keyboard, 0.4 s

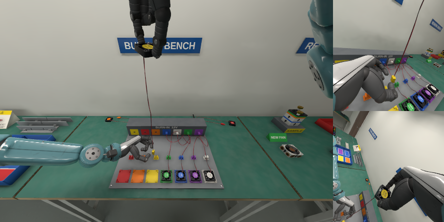R -37 22 247, -16 97 20, -62 -26 74, 25, tips 15 15 125, 15 65 126, 7 45 63. L -63 435 280, 82 55 -14, -18 2 -98, 14, tips 17 -26 106, 17 -67 107, 6 -43 75. Base. Head 0 37. Camera 520, 0 60 80, 100 0 0

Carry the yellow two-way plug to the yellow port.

R> x15 L> d13 r1 s3 e1
